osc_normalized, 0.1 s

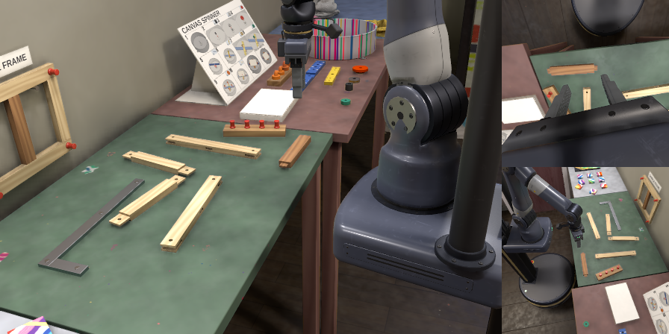R 381 -153 199, -1 0 -100, -34 94 0, 56. Base. Camera -142 884 615, 48 -74 -47, -85 -52 -5

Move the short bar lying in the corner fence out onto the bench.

[0.093, 0.130, -0.056, 0.000, -0.005, 0.128, 0.04, 0.000, 0.000, 0.000]
